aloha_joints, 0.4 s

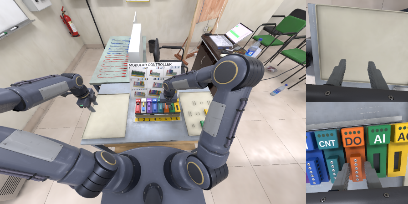R joints -16 38 -3 104 -25 46 33, 451 -117 104, 0 0 -100, -1 -100 0, 29. L joints 47 19 37 103 -36 62 -84, 412 358 180, 0 0 -100, 100 0 0, 42. Torso joints 526. Base. Head -2 54. Camera 46 -2 730, 58 -2 -81, -4 -100 0
[0.816, 0.330, 0.651, 1.803, -0.620, 1.083, -1.473, 0.39, -0.278, 0.670, -0.051, 1.811, -0.433, 0.795, 0.575, 0.26, 0.526, 0.000, 0.000, 0.000, -0.039, 0.949]

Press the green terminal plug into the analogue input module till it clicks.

[0.816, 0.330, 0.651, 1.804, -0.620, 1.083, -1.472, 0.39, -0.247, 0.515, -0.044, 1.852, -0.411, 0.895, 0.500, 0.33, 0.526, 0.000, 0.000, 0.000, -0.038, 0.949]
